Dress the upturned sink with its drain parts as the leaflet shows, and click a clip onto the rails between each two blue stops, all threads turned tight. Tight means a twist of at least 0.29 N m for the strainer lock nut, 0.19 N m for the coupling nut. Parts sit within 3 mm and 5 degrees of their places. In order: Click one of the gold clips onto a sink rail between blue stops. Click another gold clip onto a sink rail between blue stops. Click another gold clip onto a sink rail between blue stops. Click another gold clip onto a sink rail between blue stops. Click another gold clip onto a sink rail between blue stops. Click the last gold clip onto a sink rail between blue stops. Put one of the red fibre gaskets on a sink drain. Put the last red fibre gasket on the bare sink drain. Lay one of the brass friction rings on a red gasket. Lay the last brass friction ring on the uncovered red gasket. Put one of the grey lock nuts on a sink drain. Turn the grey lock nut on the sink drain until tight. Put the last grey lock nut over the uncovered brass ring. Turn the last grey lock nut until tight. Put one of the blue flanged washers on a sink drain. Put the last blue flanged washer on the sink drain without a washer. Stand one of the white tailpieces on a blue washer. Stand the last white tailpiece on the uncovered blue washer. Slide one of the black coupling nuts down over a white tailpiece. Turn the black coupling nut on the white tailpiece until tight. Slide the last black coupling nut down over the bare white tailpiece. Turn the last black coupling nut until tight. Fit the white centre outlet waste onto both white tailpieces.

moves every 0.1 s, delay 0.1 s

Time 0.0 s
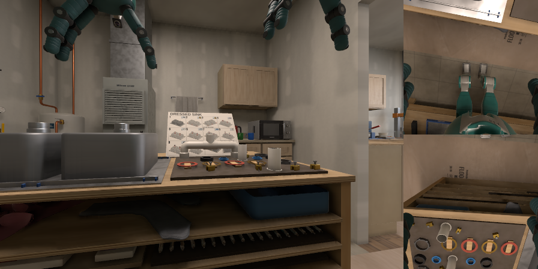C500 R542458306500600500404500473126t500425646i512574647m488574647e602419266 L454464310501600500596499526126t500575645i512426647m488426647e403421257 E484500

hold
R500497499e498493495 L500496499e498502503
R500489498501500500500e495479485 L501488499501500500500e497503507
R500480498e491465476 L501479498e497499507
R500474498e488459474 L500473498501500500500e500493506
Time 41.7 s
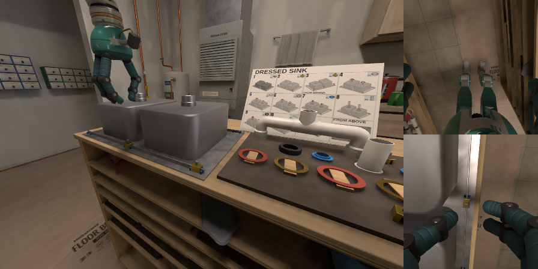C520 R447505342501600504463504407027t500477646i512522646m488522647e520445328 L419461275501600500570499571126t500575645i512426647m488426647e403432208 E454520

R514496486499493500500
R508498492499497500500
R504501496
hold
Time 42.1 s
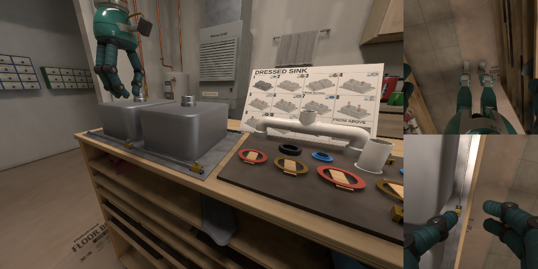C520 R454502335501600503473503404027t500477646i512522646m488522647e527442329 L419461275501600500570499571126t500575645i512426647m488426647e403432208 E454520

hold
R500500500500499500500
hold
B496499497
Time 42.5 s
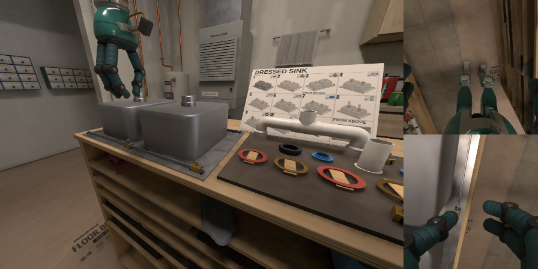C520 R454502335501600503473503404027t500477646i512522646m488522647e527442329 L419461275501600500570499571126t500575645i512426647m488426647e403432208 E454520

B486495489
B472490478
B459486467
B450484460
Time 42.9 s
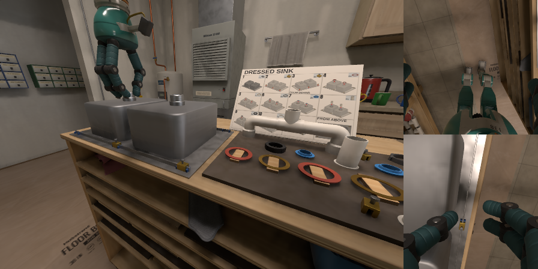C520 R454503335502600503473503404027t500477646i512522646m488522647e525442330 L419461275502600500570499571126t500575645i512426647m488426647e402432207 E454520

B447483458
B449483460
B456485465
B467489473
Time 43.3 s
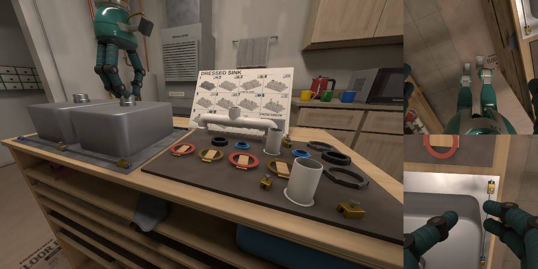C520 R454502335501600503473503404027t500477646i512522646m488522647e523442331 L420461275501600500570499571126t500575645i512426647m488426647e400432207 E454520

B481494484
B492497493
B491494491
B480487481
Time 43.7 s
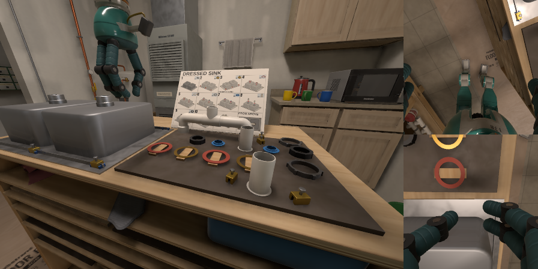C520 R454503335501600503473503404027t500477646i512522646m488522647e527442330 L419461275501600500570499571126t500575645i512426647m488426647e403432208 E454520

B466479470
B456474462
B451472459
B452473459
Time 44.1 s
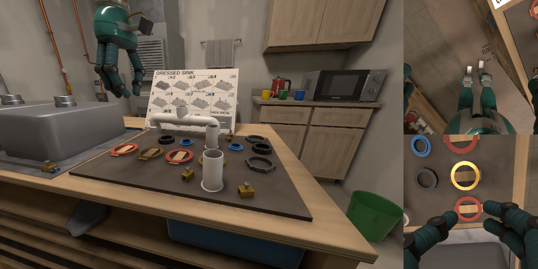C520 R454502335501600503473503404027t500477646i512522646m488522647e522442330 L420461275501600500570499571126t500575645i512426647m488426647e400432206 E454520

B458476464
B467481471
B480488482
B493495493
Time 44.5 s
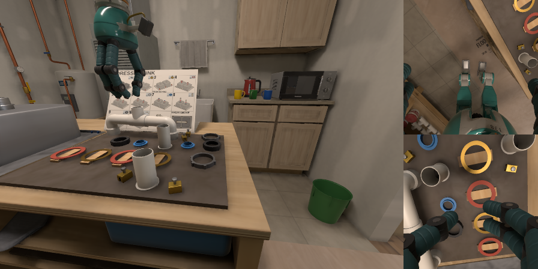C520 R454502335501600503473503404027t500477646i512522646m488522647e524442330 L420461275501600500570500571126t500575645i512426647m488426647e401432207 E454520

hold
hold
hold
hold
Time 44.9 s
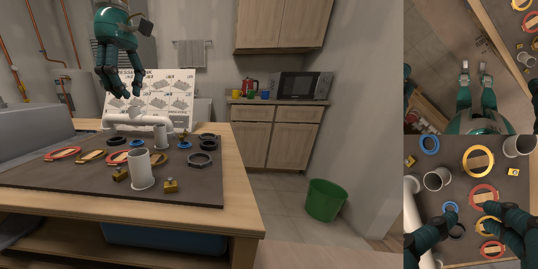C520 R454503335502600503473503404027t500477646i512522646m488522647e528442329 L419461275501600500570499571126t500575645i512426647m488426647e404432208 E454520

hold
hold
hold
hold
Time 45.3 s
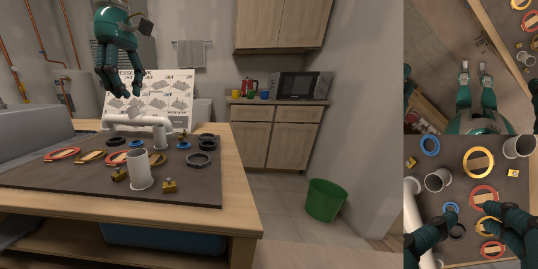C520 R454503335501600503473503404027t500477646i512522646m488522647e528442329 L419461275501600500570499571126t500575645i512426647m488426647e403432208 E454520

hold
R504501496500499500500
R508504491500498500500
R514508484500494500500
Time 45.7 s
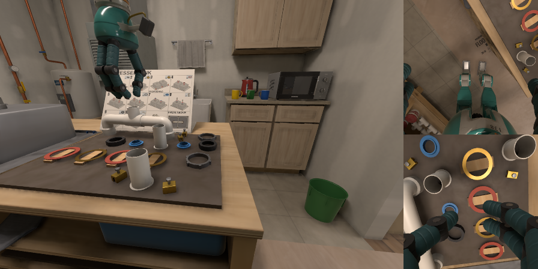C520 R455503333501600503474503403027t500477646i512522646m488522647e528442329 L419461275501600500570499571126t500575645i512426647m488426647e403432208 E454520

R521512477499490500500
R527517469499487500500
R531522464499483500500
R532528463498481500500
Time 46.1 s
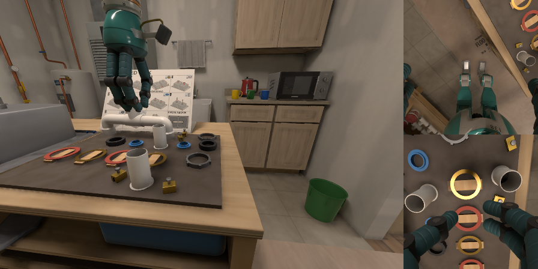C520 R465509322501600503491503400027t500477646i512522646m488522647e536442331 L419461275501600500570499571126t500575645i512426647m488426647e403432208 E454520

R532532464498482500500
R529534468498485500500e513509504
R524534473499489501500e508509503
R517531479499493500500
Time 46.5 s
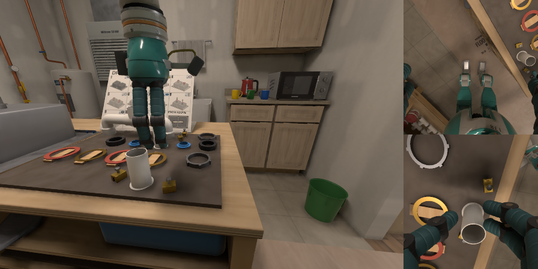C520 R478524307500600501516501401027t500477646i512522646m488522647e544446333 L419461275501600500570499571126t500575645i512426647m488426647e403431208 E454520

R511525486499496500500
R506519493499498500500
R503511497
R501505499
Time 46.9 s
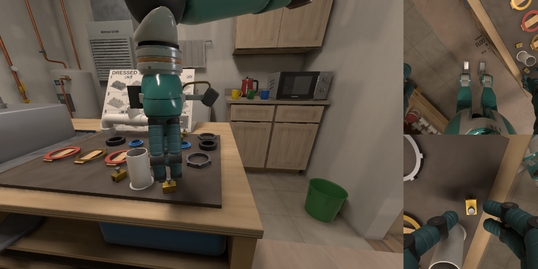C520 R482534302500600500521500402027t500477646i512522646m488522647e544451335 L419461275501600500570499571126t500575645i512426647m488426647e403432208 E454520

hold
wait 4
R499499501
hold
hold
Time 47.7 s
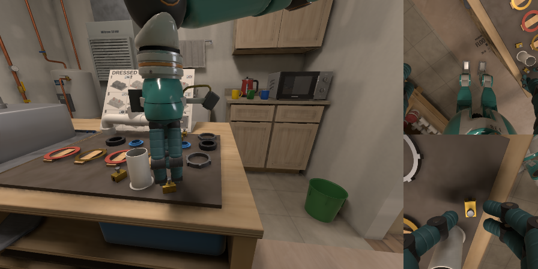C520 R482534302500600500521500402027t500477646i512522646m488522647e544451335 L419461275501600500570499571126t500575645i512426647m488426647e403432208 E454520

hold
R499503500
R498508500500499500500
R499513499
R499515499
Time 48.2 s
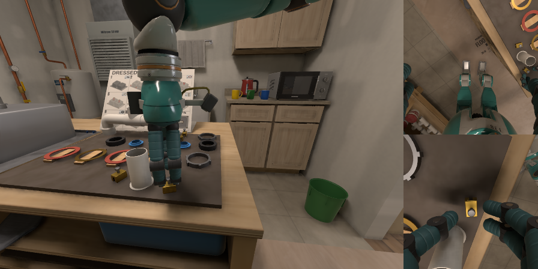C520 R482536302500600500522500402027t500477646i512522646m488522647e543452335 L419461275501600500570499571126t500575645i512426647m488426647e403432208 E454520

R499512500
R499507500
R500503500 L500500500
hold
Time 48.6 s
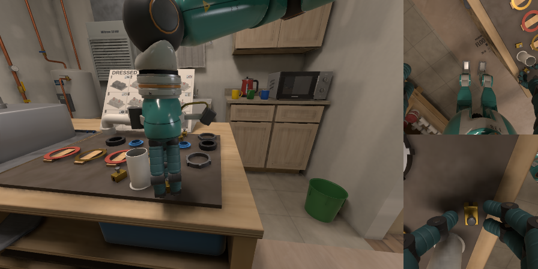C520 R481541302500600500522500403027t500477646i512522646m488522647e542455335 L419461275501600500570499571126t500575645i512426647m488426647e403432208 E454520

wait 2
R500500500
R501501500t500505500i500496500m500496500
Rt500506500m500495500
Rt500506500i500496500m500495500
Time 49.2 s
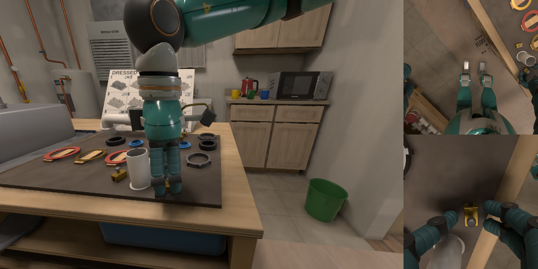C520 R481541302500600500522500403026t500478646i512521646m488521647e542456335 L419461275501600500570499571126t500575645i512426647m488426647e403432208 E454520

Rt500506500i500495500m500495500
Rt500505500m500495500
Ri500495500m500495500
Rt500502499i500499500m500498500
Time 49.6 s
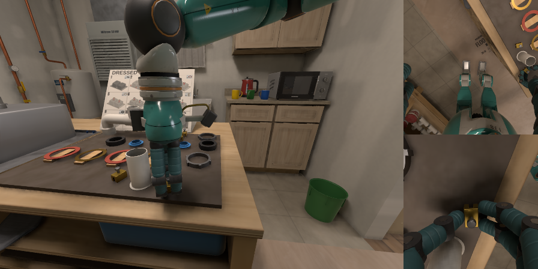C520 R482541302500600500522500403014t500485646i512516647m488516647e542456335 L419461275501600500570499571126t500575645i512426647m488426647e403432208 E454520

Rt500506497i500497498m500497498
Rt500509496i500495498m500494497
Rt500509496
Ri500493498m500493498
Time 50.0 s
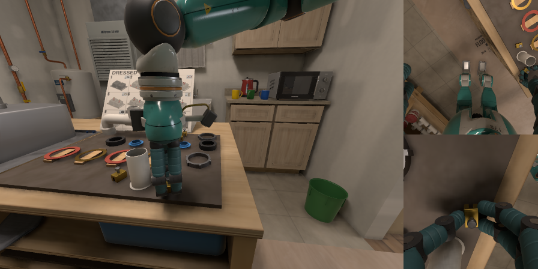C520 R482541302500600500522500403012t500486645i512516646m488515647e542456335 L419461275501600500570499571126t500575645i512426647m488426647e403432208 E454520

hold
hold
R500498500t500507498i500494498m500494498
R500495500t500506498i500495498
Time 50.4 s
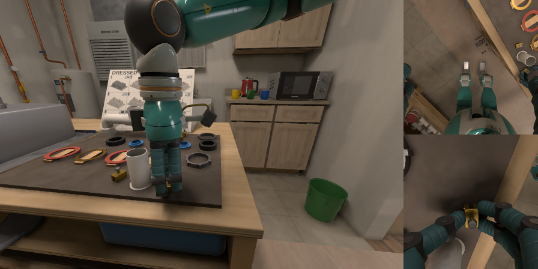C520 R482541302500600500522500403012t500486645i512515646m488515647e542456335 L419461275501600500570499571126t500575645i512426647m488426647e403432208 E454520

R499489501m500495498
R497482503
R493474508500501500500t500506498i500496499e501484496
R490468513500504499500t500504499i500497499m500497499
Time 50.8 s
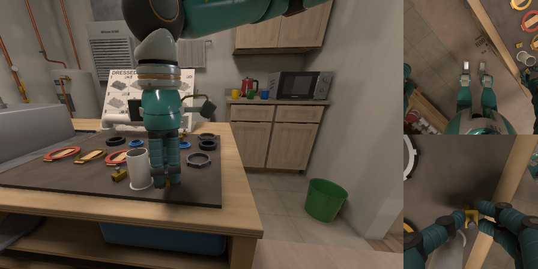C520 R481537302500600500522500403012t500486645i512515646m488514646e543453335 L419461275501600500570499571126t500575645i512426647m488426647e403432208 E454520

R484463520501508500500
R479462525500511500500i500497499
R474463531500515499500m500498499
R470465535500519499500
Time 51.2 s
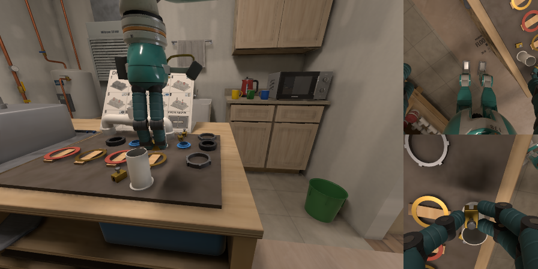C520 R474521310500600500511500401012t500486646i512515646m488515646e543446333 L419461275501600500570499571126t500575645i512426647m488426647e403432208 E454520

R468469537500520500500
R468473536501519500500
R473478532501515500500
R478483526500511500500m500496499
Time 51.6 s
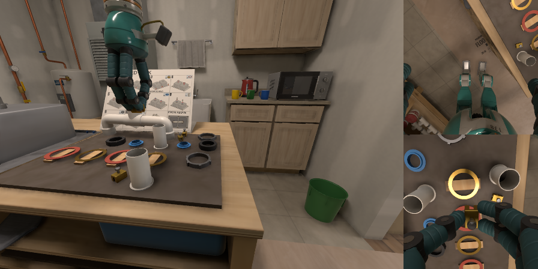C520 R461507326501600500482500402012t500486646i512515646m488515646e535443331 L419461275501600500570499571126t500575645i512426647m488426647e403432208 E454520

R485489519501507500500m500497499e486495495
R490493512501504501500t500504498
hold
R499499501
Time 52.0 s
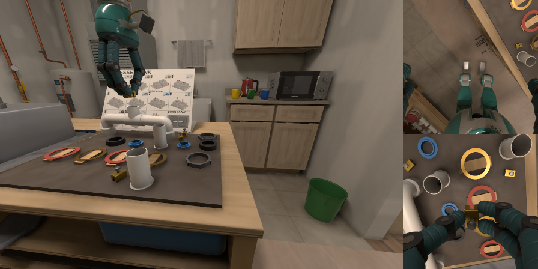C520 R454501335501600500471500404012t500486646i512515646m488515646e528441330 L419461275501600500570499571126t500575645i512426647m488426647e403432208 E454520

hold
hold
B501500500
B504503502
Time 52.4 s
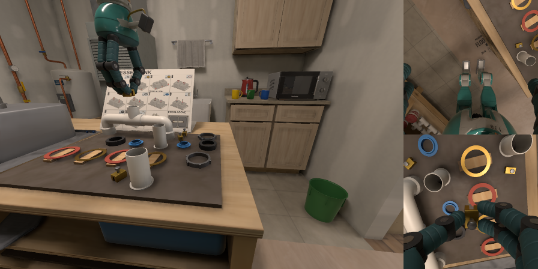C520 R454501335500600500470500404012t500486645i512515646m488515646e528441329 L419461275501600500570499571126t500575645i512426647m488426647e403431208 E454520

B511509506
B520515510
R496501500500500499500 B528520513
B534525517
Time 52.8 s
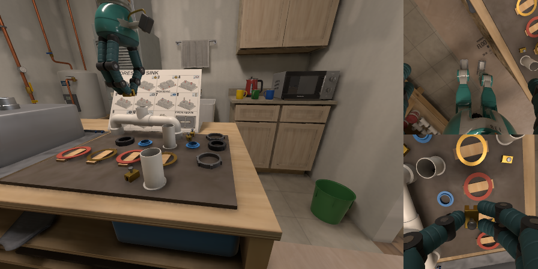C520 R454501335500600500470500404012t500486645i512515646m488515646e530441329 L420460275501600500570499571126t500575645i512426647m488426647e404432208 E454520

B539529520
B543533522
B546535523
B548536523
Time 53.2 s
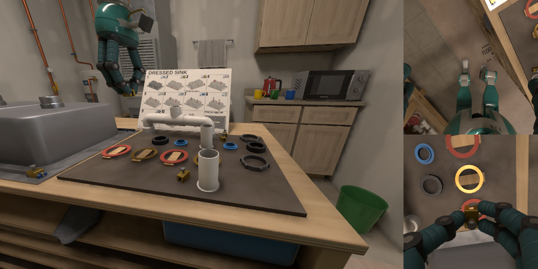C520 R454501335500600500470500404012t500486645i512515646m488515646e532441329 L420460275501600500570499571126t500575645i512426647m488426647e406432208 E454520

B548536523
B546534523
B543532522
B539529520
